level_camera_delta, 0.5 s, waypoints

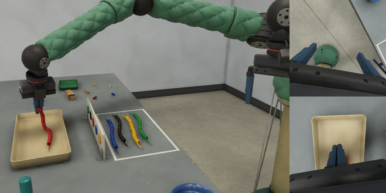R -381 387 987, -16 95 26, 85 0 52, 2. L 321 248 683, 0 100 0, -85 0 53, 110. Camera 459, 0 32 95, 100 -1 0

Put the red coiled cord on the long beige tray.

R491552525486514493499 L500500500
